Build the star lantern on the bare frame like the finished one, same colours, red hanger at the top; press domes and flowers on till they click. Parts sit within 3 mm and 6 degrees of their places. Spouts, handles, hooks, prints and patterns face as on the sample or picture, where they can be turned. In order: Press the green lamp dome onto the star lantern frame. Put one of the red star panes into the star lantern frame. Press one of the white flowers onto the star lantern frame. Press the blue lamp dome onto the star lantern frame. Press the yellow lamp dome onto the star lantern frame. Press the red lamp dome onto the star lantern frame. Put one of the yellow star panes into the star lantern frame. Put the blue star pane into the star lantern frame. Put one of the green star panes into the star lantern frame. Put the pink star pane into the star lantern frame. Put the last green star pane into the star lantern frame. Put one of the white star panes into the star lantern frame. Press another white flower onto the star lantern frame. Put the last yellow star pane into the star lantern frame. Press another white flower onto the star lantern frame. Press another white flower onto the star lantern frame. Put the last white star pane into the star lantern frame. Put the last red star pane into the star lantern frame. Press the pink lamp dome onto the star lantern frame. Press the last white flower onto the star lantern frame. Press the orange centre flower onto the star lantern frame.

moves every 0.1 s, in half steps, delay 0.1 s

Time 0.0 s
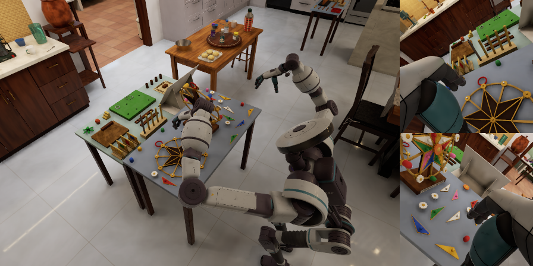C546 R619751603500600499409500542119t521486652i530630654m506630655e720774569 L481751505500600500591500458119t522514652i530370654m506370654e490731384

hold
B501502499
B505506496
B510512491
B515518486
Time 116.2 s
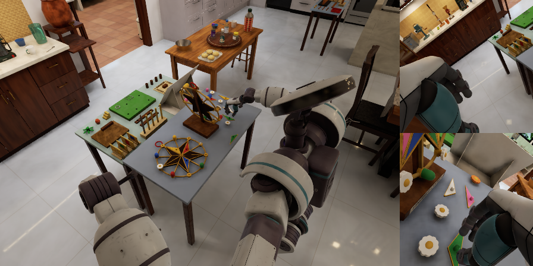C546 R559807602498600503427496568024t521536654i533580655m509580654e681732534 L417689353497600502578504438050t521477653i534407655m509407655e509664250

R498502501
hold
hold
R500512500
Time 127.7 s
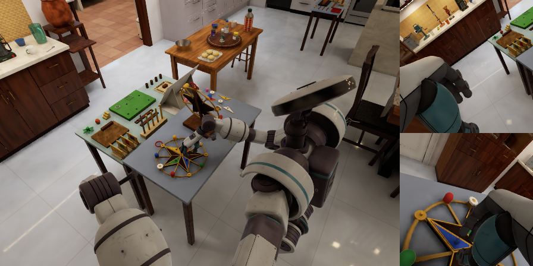C546 R489803500492600500406492467024t521536653i533580654m509580654e625782506 L417688353497600502578504438050t521477653i534407655m509407655e509664250

R617490522499506502500
R618492524497504503500e626482502
R617492528497504503500e623474501
R614492533e624464505
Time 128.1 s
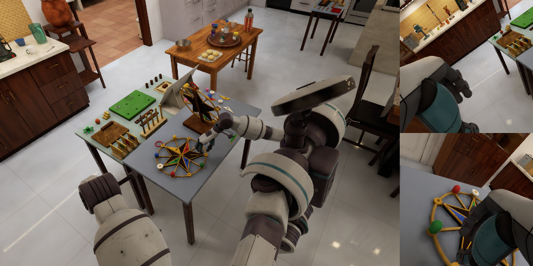C546 R513801505489599500405489471024t521536653i533580654m509580654e651778507 L417689353497600502578504438050t521477653i534407655m509407655e509664250

R611490538499502502500e621452508
R609488543497500503500e619442509
R605486550497498503500e614436510
R602482562497498503500e605430509
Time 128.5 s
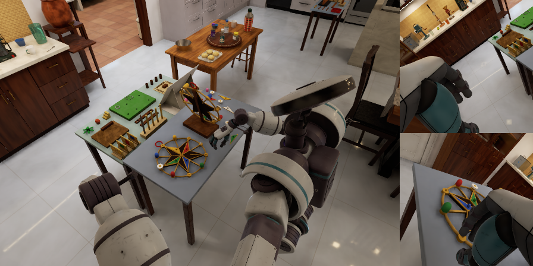C546 R535798514486599498405486471024t521536653i533580654m509580654e675767509 L417688353497600503578504438050t521477653i534407655m509407655e509664250

R595484568497498503500e595430505
R589480576497498505500e582432503
R581480583496500507500e568444497
R571480592497502509500e551462489
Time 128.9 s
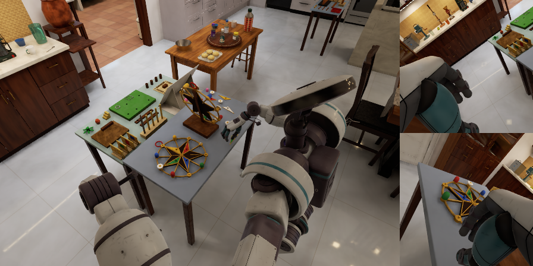C546 R553793529482598496406481471024t521536653i533580654m509580655e693754509 L417689353497600502578504438050t521477653i534407655m509407655e509664250

R559478599495508512500e535482483
R546480607496514516500e518504478
R530486608495522518500
R512488603498528521500
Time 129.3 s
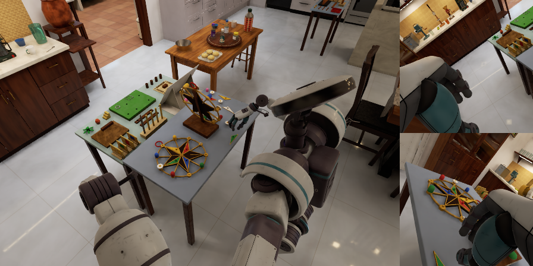C546 R563789550470595495407470480024t521536653i533580654m509580654e698754504 L417689353497600502578504438050t521477653i534407655m509407655e509664250

R495492597498534521500
R482498595499536519500
R468504597501536516500
R457508600503534512500
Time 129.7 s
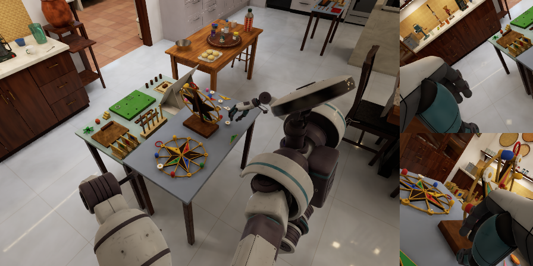C546 R559788570457590502410457502024t521536653i533580654m509580654e692762501 L417688353497600502578504438050t521477653i534407655m509407655e509664250

R448512601502530508500
R443514602502524501500
R438518600500518494500
R436520600500512487500
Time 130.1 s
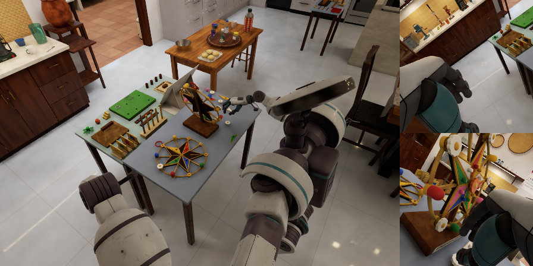C546 R548791591457590509412456517024t521536653i533580654m509580654e679764510 L417688353497600502578504438050t521477653i534407655m509407655e509664250

R435522598499506482500
R438524593496502480500
R441522588496500478500e386480567
R444524585497498476500e365492552
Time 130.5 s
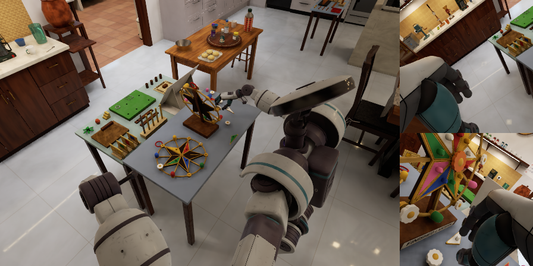C546 R537796610469595507407468520024t521536653i533580654m509580654e658760525 L417689353497600502578504438050t521477653i534407655m509407655e509664250

R441522584497496476500e351490546
R444526579497494476500e346480543
R445524577498492473500e348462543
R448524570498492473500e352444542
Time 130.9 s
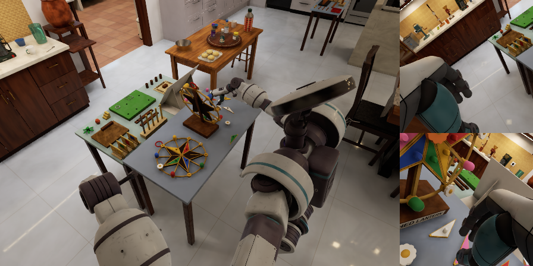C546 R527802626485599503403484516024t521536653i533580654m509580655e627756534 L417688353497600502578504438050t521477653i534407655m509407655e509664250

R455522559500494477500e371434538
R465518544501494481500e400436529
R482512522
hold
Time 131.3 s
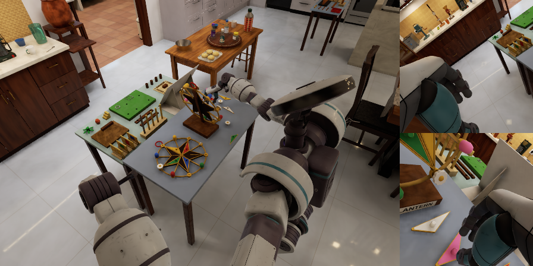C546 R520806635496600501401496511024t521536653i533580654m509580655e606744540 L417689353497600502578504438050t521477653i534407655m509407655e509664250

R501498502
hold
R498504501
R498522499
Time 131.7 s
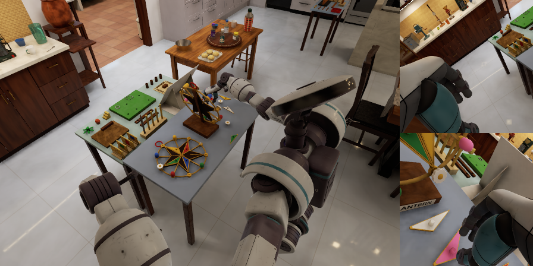C546 R520806635497600502401497512024t521536653i533580654m509580655e607745540 L417688353497600502578504438050t521477653i534407655m509407655e509664250

R499536496
R499544496
R502544499
R501536502
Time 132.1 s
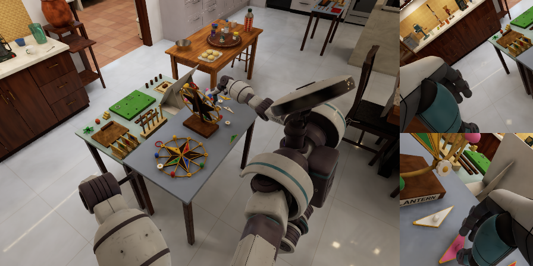C546 R520814634497600502401497512024t521536653i533580654m509580655e604745539 L417689353497600502578504438050t521477653i534407655m509407655e509664250

R501524502
hold
R499504498
Rt500501500i500501500
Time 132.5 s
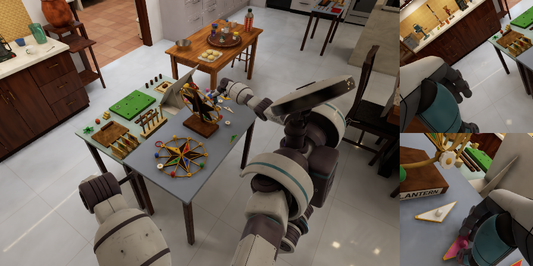C546 R520817635497600502401497512024t521536653i533580654m509580655e603745539 L417688353497600502578504438050t521477653i534407655m509407655e509664250

Rt500505500i500498500m500496500
Rt500506500i500496500m500495500
Rt500505500m500495500
Rt500505500i500496500m500495500
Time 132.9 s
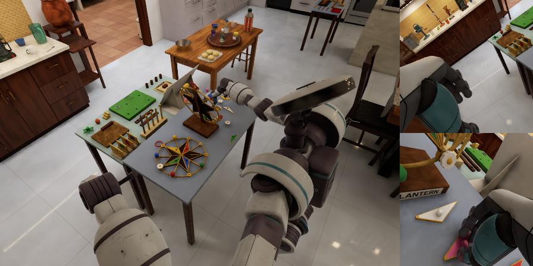C546 R520817634497600502401497512014t521541653i533577654m509575655e603746539 L417688353497600502578504438050t521477653i534407655m509407655e509664250

Rt500504500i500496500m500495500
Rt500505500i500496500m500495500
Rt500505500i500496500m500495500
Rt500505500i500496500m500494500
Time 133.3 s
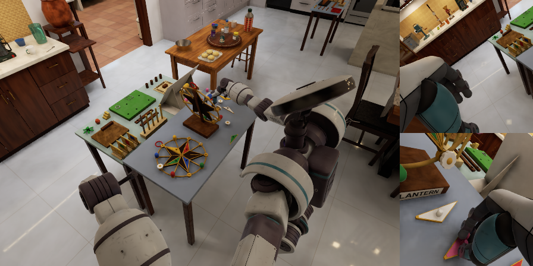C546 R520817634497600502401497512004t521546654i533572654m509570655e603746539 L417689353497600502578504438050t521477653i534407655m509407655e509664250

Rt500501499i501500500m500499499
R500500500t500505498i500499499m500498498
Rt501509497i499497499m499497498
Rt501511497i499496499m499495498
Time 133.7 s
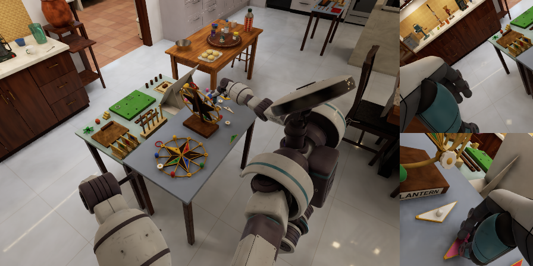C546 R520817634497600502401497512002t522547653i534572654m509568654e603746539 L417689353497600502578504438050t521477653i534407655m509407655e509664250

Ri499495498
Rt500508498m500498499
Rt500505498i499495498
hold
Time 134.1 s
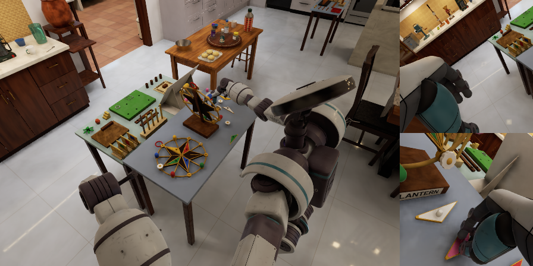C546 R520817634497600502401497512000t521549653i534572654m508566653e603746539 L417689353497600502578504438050t521477653i534407655m509407655e509664250

hold
R500490500m501500500
R503476497
R513454488501500502500
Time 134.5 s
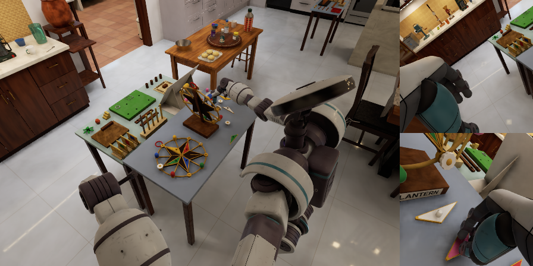C546 R520815634497600503401497512000t521549653i534572654m509566653e604746539 L417689353497600502578504438050t521477653i534407655m509407655e509664250

R528438469
R543424454499500504500
R549416440500500506500t501507498i498494498m499499500
R554416434498500509500t501508498
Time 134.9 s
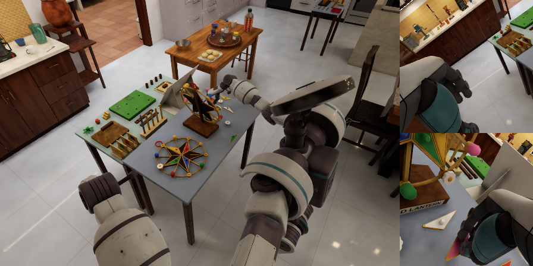C546 R527800626494600504401494512000t521549653i534572654m509566653e623754535 L417688353497600502578504438050t521477653i534407655m509407655e509664250

R554420428498500509500t501509497i498493498
R554422428498500507500i499493498
R551422426498500507500
R551422425498498507500t502508498
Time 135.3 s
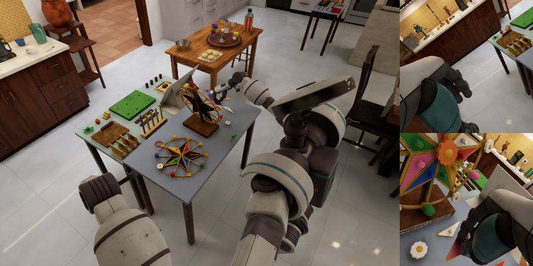C546 R538784612489599504401489513000t521550652i534572654m508566654e644759530 L417689353497600502578504438050t521477653i534407655m509407655e509664250

R550426423
R550426421497498505500
R545426418
R542428417497498503500
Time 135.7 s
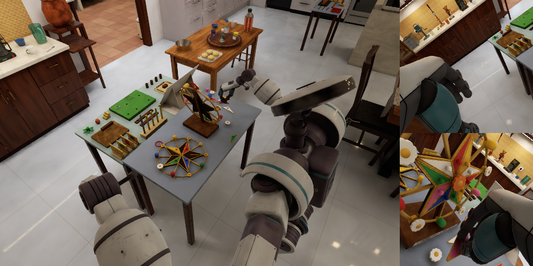C546 R548768596485599504402485512000t521550653i534572654m508566654e660759526 L417689353497600502578504438050t521477653i534407655m509407655e509664250

R539428413499498502500
R534430411499496502500
R527430409
R518434407498496499500i498492497m500498499
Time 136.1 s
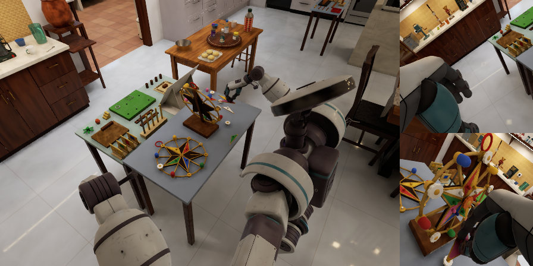C546 R555754578484599505402483510000t521550653i534572654m508566654e671758522 L417688353497600502578504438050t521477653i534407655m509407655e509664250

R511438403497494497500
R499442398496492495500
R488446397496492493500e496484516
R475456395496492493500
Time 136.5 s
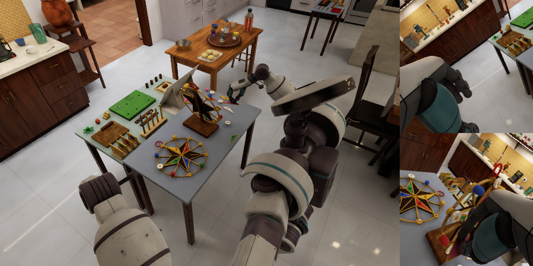C546 R555742558486599503401486506000t521549653i534571654m508566654e674755523 L417688353497600502578504438050t521477653i534407655m509407655e509664250

R464466394497492490500
R452480395497490488500
R443488398497488488500e442484542
R434502403497488490500e423498535
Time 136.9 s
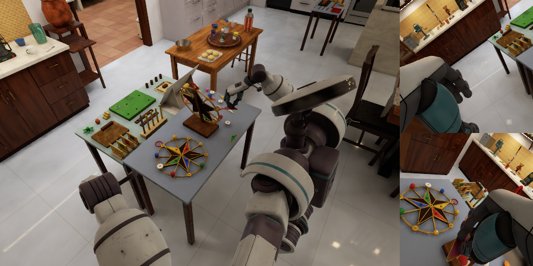C546 R547736536494600502400494499000t521549653i534571654m508566654e666750530 L417688353497600502578504438050t521477653i534407655m509407655e509664250

R429512406497490490500e410510529
R426522411497490490500e403516518
R425532416500488492500e400524509
R422540421500488492500m501499500e401530498
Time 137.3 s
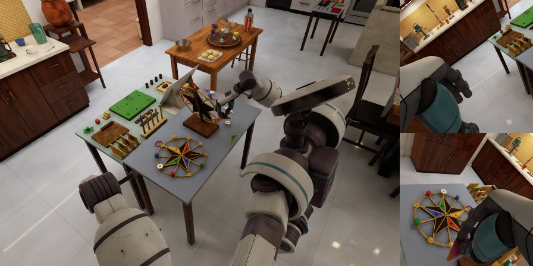C546 R532741518501600501400501492000t521549653i534571654m508566654e647753534 L417688353497600502578504438050t521477653i534407655m509407655e509664250

R423548423498490494500e405536489
R422550427498490494500e411536480
R423558431500488494500e417536474
R422560435501486496500e423534473
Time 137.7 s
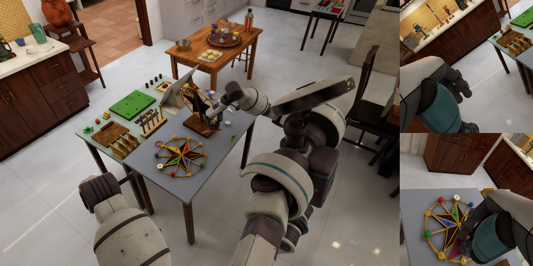C546 R517751502507600501402507484000t521549653i534571654m509566654e628760531 L417688353497600502578504438050t521477653i534407655m509407655e509664250

R423564437499486498500e430534468
R424570441499484498500e436534467
R423568445499480498500e438528466
R425574449499476498500
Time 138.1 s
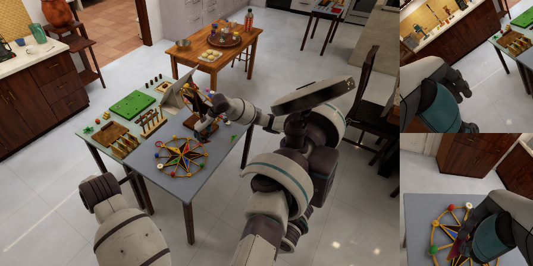C546 R501765490510599503404510473000t521549653i534571654m509566654e613766524 L417688353497600502578504438050t521477653i534407655m509407655e509664250

R424576454500474500500
R425576459501470502500
R429574465501464502500
R436568475499460502500
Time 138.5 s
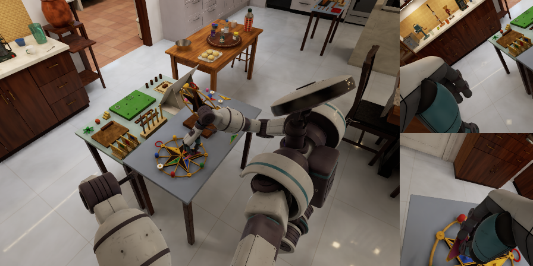C546 R486780480510599505413511453000t521549653i534571654m509566654e601769518 L417689353497600502578504438050t521477653i534407655m509407655e509664250

R445560485499460502500
R455550495497460503500
R463542501497460503500
R470536505497460503500
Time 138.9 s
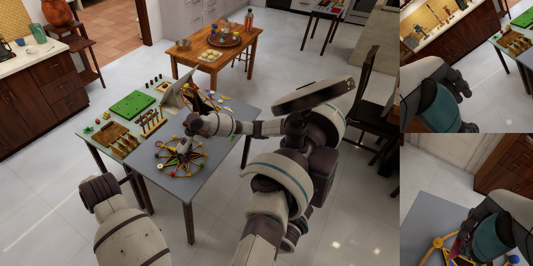C546 R476791478508600506430510430000t521549653i534571654m509566654e593768516 L417688353497600502578504438050t521477653i534407655m509407655e509664250

R475532507497460503500
R476524511497460503500
R479522513496462501500
R482520516496462501500
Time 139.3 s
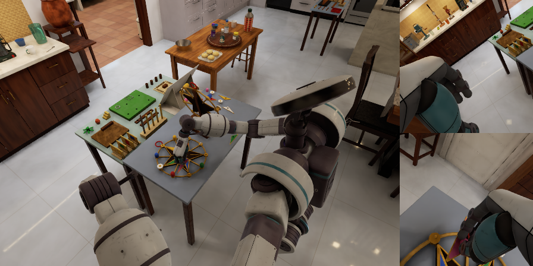C546 R471797480504600505452507413000t521549653i534571654m509566654e586765516 L417688353497600502578504438050t521477653i534407655m509407655e509664250

R486520515496460501500
R487516519496460501500
R489516520498460501500
R489514520498460501500
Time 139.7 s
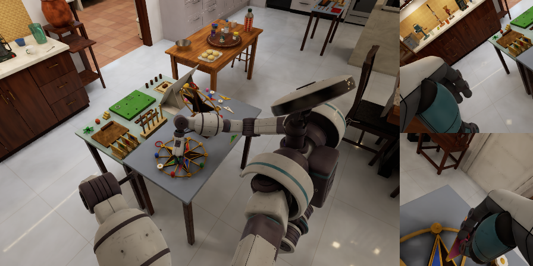C546 R468801484502600503479504402000t521549653i534571654m509566654e578761516 L417689353497600502578504438050t521477653i534407655m509407655e509664250

R489514520496460501500
R490512524496460499500
R492514523496460499500
R492512523498460499500
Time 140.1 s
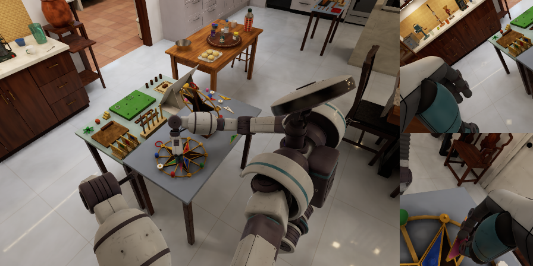C546 R466804488501600500507500400000t521549653i534571654m509566654e569756515 L417688353497600502578504438050t521477653i534407655m509407655e509664250

R495514524498462499500
R495512524498460499500e456454507
R497516526498460499500e456438515
R497516526498464499500e458438514
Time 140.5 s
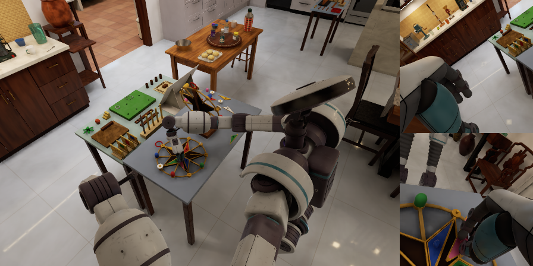C546 R466807493501600498535498406000t521549653i534571654m509566654e560747516 L417689353497600502578504438050t521477653i534407655m509407655e509664250

R498518521497470497500t503509497m500500501e462450505
R500524513498480499500e472472498
R498526509500490500500t502505498i499494498m500501500e484490494
R501520504
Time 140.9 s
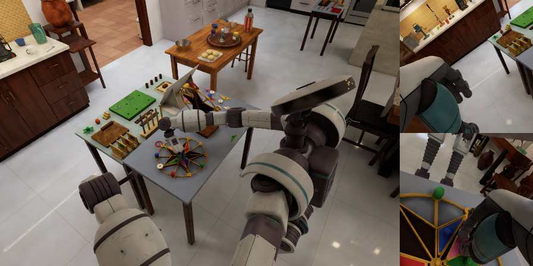C546 R465811496502600497549496413000t522549653i534571654m509566655e555740516 L417688353497600502578504438050t521477653i534407655m509407655e509664250

R502512499
hold
hold
hold
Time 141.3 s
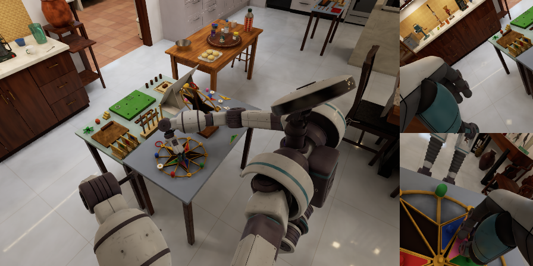C546 R465813496503600497549496413000t522549653i534571654m509566654e554740515 L417689353497600502578504438050t521477653i534407655m509407655e509664250

R500500500
R500496500
R501492502499508502500
R501488504495516506500
R503492503495514506500
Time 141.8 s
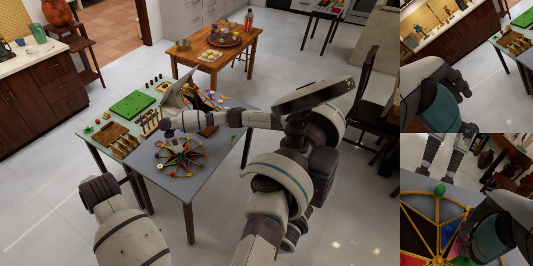C546 R465811496501600496545496411000t522549653i534571654m509566654e557741517 L417689353497600502578504438050t521477653i534407655m509407655e509664250

R502498501497508505500
hold
R498500501
hold
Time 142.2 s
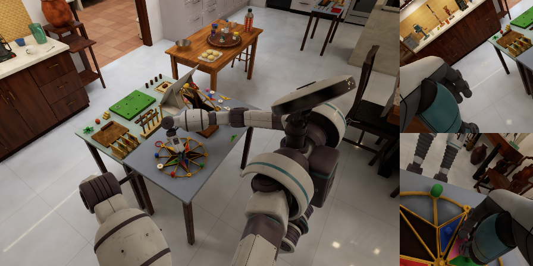C546 R466811497499600495542496409000t522549653i534571654m509566654e559742518 L417688353497600502578504438050t521477653i534407655m509407655e509664250

hold
hold
R502500499504502501500
R501502498509504502500
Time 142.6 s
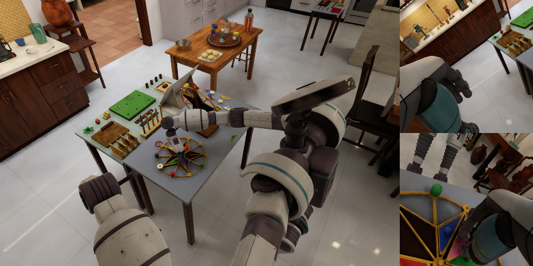C546 R465811497498600496541497409000t522549653i534571654m509566654e559742519 L417689353497600502578504438050t521477653i534407655m509407655e509664250

R501506496509504502500
R501508496
R503506495
R504504493
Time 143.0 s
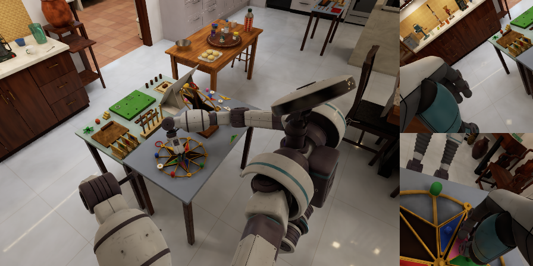C546 R466812496498600500540501408000t522549653i534571654m509566654e561743519 L417689353497600502578504438050t521477653i534407655m509407655e509664250

R505502490
R506502492
R501506498496500499500
R497510503493500498500
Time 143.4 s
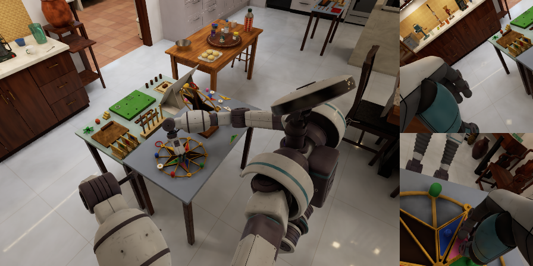C546 R467813495498600499540500408000t522549653i534571654m509566654e562744519 L417688353497600502578504438050t521477653i534407655m509407655e509664250

R495512506493500498500
R496508507495500497500
R497506505
R500498500502500501500t502506499i498493498m500499500
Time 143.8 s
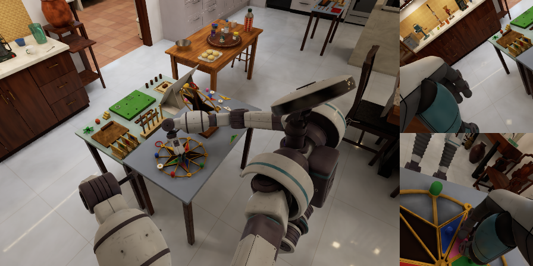C546 R466814495500600495540495408000t522550652i535572654m509567654e559744517 L417688353497600502578504438050t521477653i534407655m509407655e509664250

R499498498502500501500t502505499i498493498
Ri498493498
hold
R500500500
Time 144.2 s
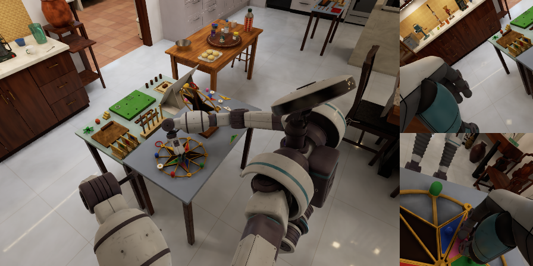C546 R466814495499600496540496408000t522549653i534572655m509566654e560744518 L417689353497600502578504438050t521477653i534407655m509407655e509664250

hold
Rt501503499i499496499
Rt500501500i500499500
Rt500499500i500501500m500501500
hold
